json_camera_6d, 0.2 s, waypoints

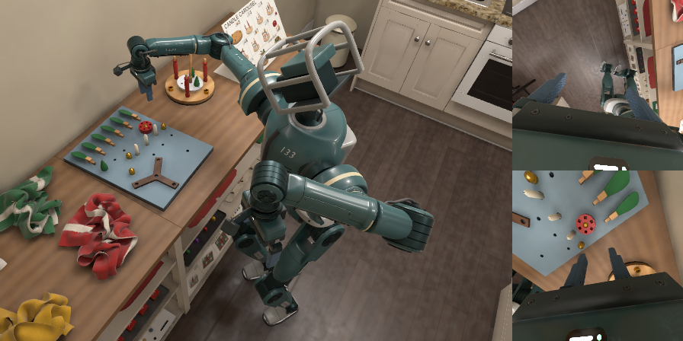R -419 -293 1551, -7 62 79, -64 -63 44, 40. L 6 150 886, -8 62 78, -43 -73 54, 110. Base. Camera 1232, 8 -62 -78
{"right": {"position": [-0.419, -0.293, 1.551], "rotation": [-0.767, 0.470, -0.437, -0.638, -0.633, 0.438], "gripper": 0.040}, "left": {"position": [0.006, 0.150, 0.886], "rotation": [-0.901, 0.290, -0.323, -0.427, -0.727, 0.538], "gripper": 0.110}, "base": [0.000, 0.000, 0.000]}

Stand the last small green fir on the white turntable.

{"right": {"position": [-0.464, -0.217, 1.507], "rotation": [-0.877, 0.330, -0.349, -0.474, -0.716, 0.513], "gripper": 0.040}, "left": {"position": [0.006, 0.150, 0.886], "rotation": [-0.901, 0.290, -0.322, -0.427, -0.727, 0.538], "gripper": 0.110}, "base": [0.000, 0.000, 0.000]}
